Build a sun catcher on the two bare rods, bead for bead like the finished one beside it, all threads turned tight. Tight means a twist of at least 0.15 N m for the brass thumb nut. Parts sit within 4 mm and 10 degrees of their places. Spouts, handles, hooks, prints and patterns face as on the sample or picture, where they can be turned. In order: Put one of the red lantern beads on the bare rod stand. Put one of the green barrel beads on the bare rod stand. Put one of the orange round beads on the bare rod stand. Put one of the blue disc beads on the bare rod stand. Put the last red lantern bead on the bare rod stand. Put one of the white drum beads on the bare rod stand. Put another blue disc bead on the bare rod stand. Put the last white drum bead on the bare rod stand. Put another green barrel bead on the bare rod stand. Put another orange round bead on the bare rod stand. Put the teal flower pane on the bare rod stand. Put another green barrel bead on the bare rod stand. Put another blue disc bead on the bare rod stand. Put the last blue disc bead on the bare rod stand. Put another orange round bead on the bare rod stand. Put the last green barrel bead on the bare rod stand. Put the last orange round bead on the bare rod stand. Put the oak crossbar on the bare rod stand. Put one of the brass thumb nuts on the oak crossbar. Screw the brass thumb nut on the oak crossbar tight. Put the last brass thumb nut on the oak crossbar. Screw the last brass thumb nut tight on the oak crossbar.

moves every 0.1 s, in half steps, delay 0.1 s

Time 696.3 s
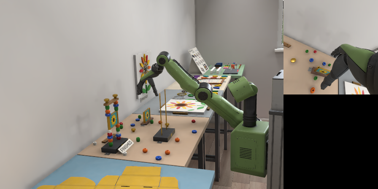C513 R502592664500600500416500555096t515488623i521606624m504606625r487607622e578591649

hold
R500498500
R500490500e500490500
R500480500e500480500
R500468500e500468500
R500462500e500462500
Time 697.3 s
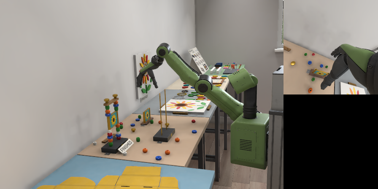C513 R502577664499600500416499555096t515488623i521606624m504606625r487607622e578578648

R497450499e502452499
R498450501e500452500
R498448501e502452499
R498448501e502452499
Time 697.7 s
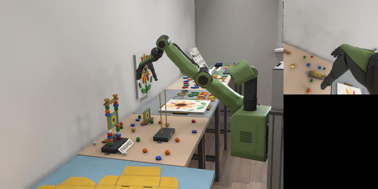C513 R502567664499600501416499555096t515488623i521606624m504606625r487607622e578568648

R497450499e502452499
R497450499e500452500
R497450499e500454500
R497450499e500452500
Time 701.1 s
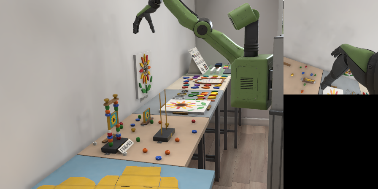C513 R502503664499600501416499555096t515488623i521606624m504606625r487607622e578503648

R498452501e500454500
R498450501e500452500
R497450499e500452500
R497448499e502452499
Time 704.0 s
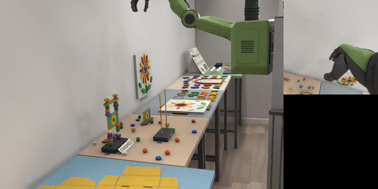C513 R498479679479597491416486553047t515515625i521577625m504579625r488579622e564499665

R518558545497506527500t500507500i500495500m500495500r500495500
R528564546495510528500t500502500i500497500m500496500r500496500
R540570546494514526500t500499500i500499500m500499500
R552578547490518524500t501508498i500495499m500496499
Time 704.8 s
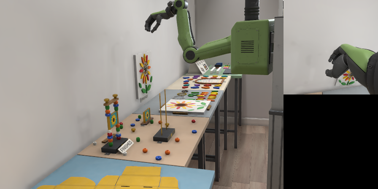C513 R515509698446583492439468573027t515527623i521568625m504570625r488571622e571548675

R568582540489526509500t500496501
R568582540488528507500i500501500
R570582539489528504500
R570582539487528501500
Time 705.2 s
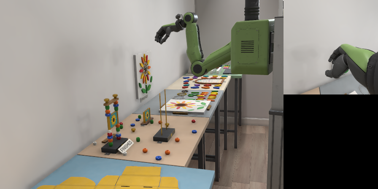C513 R530528707439579497459472587033t515523624i521571626m504571625r488571622e584566680

R569580537487530501500
R571580536486530499500
R571580536487530498500
R571580536486530496500
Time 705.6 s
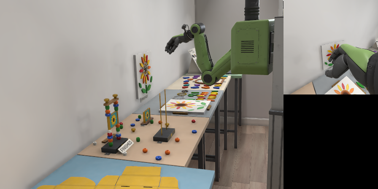C513 R543542714439579501476480595033t515523624i521571626m504571625r488571622e601579684

R572580535485532494500
R572578535485532494500
R572580535487532493500
R571580533486534492500
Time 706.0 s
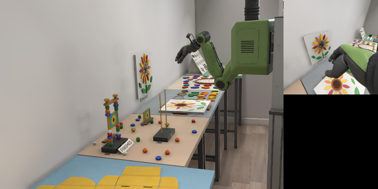C513 R559561722444582508501491600033t515523624i521571626m504571625r488571622e621587688

R571578533486534492500
R571578533489534492500
R569578532490532494500
R562570529493528495500
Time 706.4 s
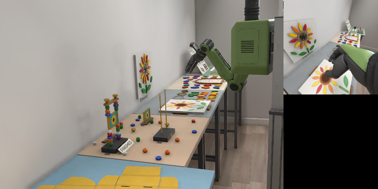C513 R572575728449585513521498598033t515523624i521571626m504571625r488571622e641589689

R553560525495524496500
R540544519496518497500
R526530513497512499500
R513514507
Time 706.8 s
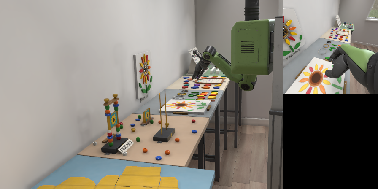C513 R581586732453586517535500594033t515523624i521571626m504571625r488571622e653589689

hold
R500498500500500500500
hold
hold
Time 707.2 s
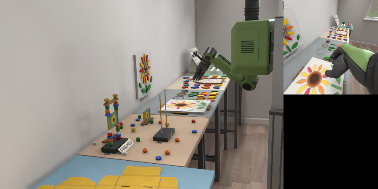C513 R581586732453587517535500594033t515523624i521571626m504571625r488571622e654588689

hold
B500500502
B500500508
B500500517
B500500527
B500500537
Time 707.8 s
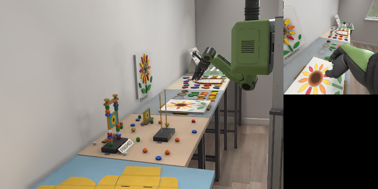C513 R576586730452586515531500595033t515523624i521571626m504571625r488571622e650588690

B500500545
R499500498 B500500553
B500500560
B500500567
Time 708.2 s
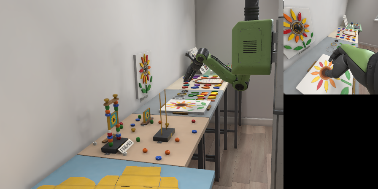C513 R557586720450586508517500599033t515523624i521571626m504571625r488571622e636589691

R497500499 B500500572
B500500577
B500500581
B500500584
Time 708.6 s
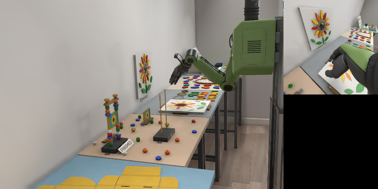C513 R535586703450587499498500600033t515523624i521571626m504571625r488571622e616589689

B500500586
B500500588
B500500587
B500500586
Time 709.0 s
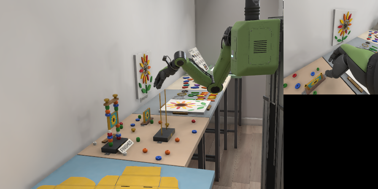C513 R509586672452587485471500596033t515523624i521571626m504571625r488571622e593589682

B500500584
B500500581
B500500577
B500500572
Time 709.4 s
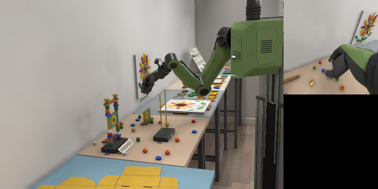C513 R495586641457587474450500586033t515523624i521571626m504571625r488571622e574589670

B500500566
B500500558
B500500550
B500500543
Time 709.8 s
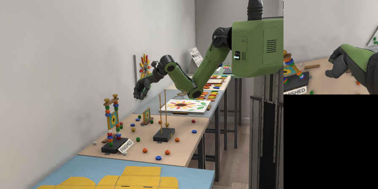C513 R490586619461587468437500577033t515523624i521571626m504571625r488571622e563589658

R501500502 B500500535
B500500525
B500500515
R501500502 B500500507
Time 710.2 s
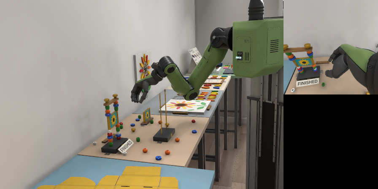C513 R488586605464587465430500571033t515523624i521571626m504571625r488571622e558588653

hold
hold
hold
Rt500499500i500502500m500499500
Rt500492502i499510502m500492496r500495498
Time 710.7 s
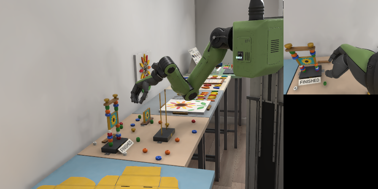C513 R488586605464587465429500571034t515522624i521572626m504570625r488571622e558588653

Rt500480501i497522501m501476477r501478485
Rt500471499i495528498m502476462r502469463
Rt500474497i495523496m502485462r502477454
Ri497513497m501495477r501492463
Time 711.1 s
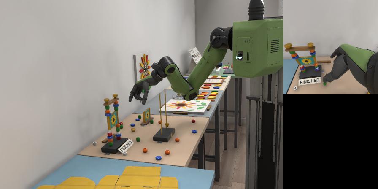C513 R488586605464587465430500571067t515492624i516603624m506544583r490539578e558588653

Rm500498490
Rm500499494r500501493
Rt500499500m500500495
R498504508502504499500t500513501i500492501
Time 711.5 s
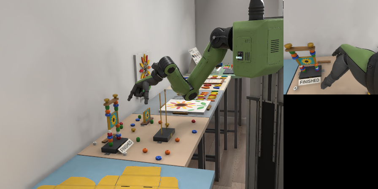C513 R488586605464587465430500571071t515488623i515606624m506543575r490540566e558588653

R492510523501512497500t500516502i500489502
R486518540502520495500t501513501i500487501
R481524556503528494500t500506500i500487500
R478528567505534493500t500501498i500489500
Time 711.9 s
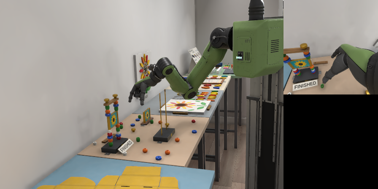C513 R486589612463588471439501579047t515504626i515590626m506543574r490540566e557586656

R477528573505538493500t500502498i500489500
R477528573505538493500t500509499i500494500
R475530574504538495500t500511500i500495500
R472536577503536498500t500506500i500499500
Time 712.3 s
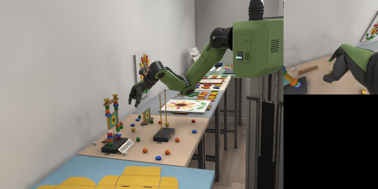C513 R480596629461591485466501594033t515513624i515579625m506543574r490540566e555582661

R472542585504536503500t501509500i501488499m500500499r500500499
R470546590504534507500t500501500i500497500m500501500r501500500
R470550593501532511500t500503500m500500501
R470554590501530513500m500500501
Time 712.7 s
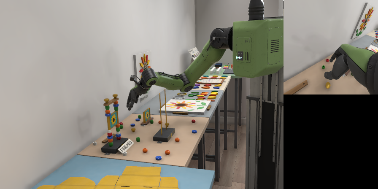C513 R473607648454589497489498599028t515516624i515575625m506543574r491540566e556578667

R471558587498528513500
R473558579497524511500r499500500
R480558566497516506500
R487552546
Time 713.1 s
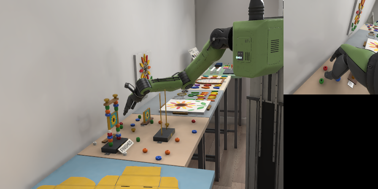C513 R468617662449586502503499600027t515517624i515576625m506543574r490540566e557577671

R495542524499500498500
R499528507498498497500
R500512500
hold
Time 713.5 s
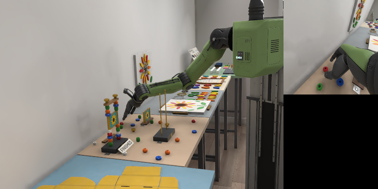C513 R467624665450586501503500600027t515517624i515576625m506543574r490540566e558578670

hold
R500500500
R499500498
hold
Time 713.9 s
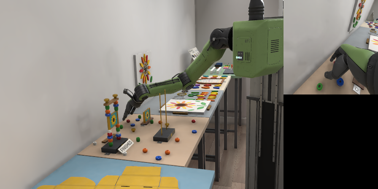C513 R467624665450586501503500600027t515517624i515576625m506543574r490540566e558578670

hold
R512486493501502502500
R524472489501504506500
R537456484503506510500
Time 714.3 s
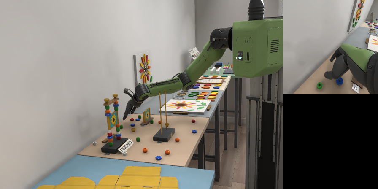C513 R469621664448585502504500600027t515517624i515576625m506543574r490540566e559577671

R545450482501506511500
R543452483501508511500
R538460486500506509500
R526470490501504506500
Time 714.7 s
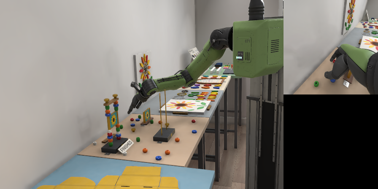C513 R478611660441581506509499600027t515517624i515576625m506543574r490540566e561574677

R517480493500502504500
R509490495
hold
hold
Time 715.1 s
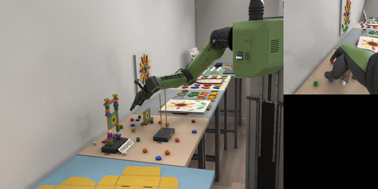C513 R480609659440580506509499600027t515517624i515576625m506543574r490540566e562573678

hold
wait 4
R497504502503498494500
R494508506507496484500
R491512512511496475500
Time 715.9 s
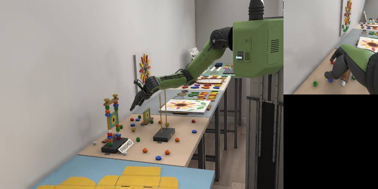C513 R479610660446584508508495600027t515517624i515576625m506543574r490540566e561574677

R489512513513494470500
R488514516512492468500
R489514518511490466500
R490516519510490465500
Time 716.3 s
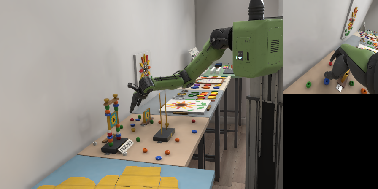C513 R478613663463592512501487599027t515517624i515576625m506543574r490540566e557576672

R490516519508490466500
R490516519508490466500
R491514521505490465500
R490514519503488464500
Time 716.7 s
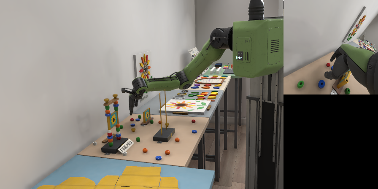C513 R477616668487598516490483598027t515517624i515576625m506543574r490540566e553576668

R490516519501488465500
R491516521501488465500
R492516523499488466500
R492516523496486465500
